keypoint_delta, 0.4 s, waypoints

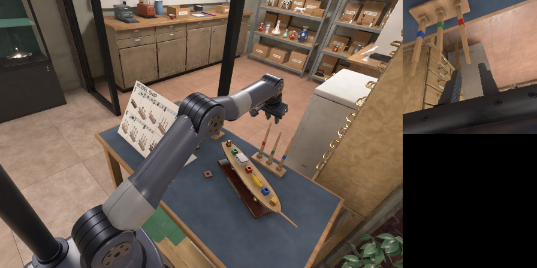R 350 497 766, 38 85 37, -70 0 72, 32. Base. Camera 1506, 5 62 78, 100 -8 0

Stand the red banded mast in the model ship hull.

R498564501501499501501499501 B500500500
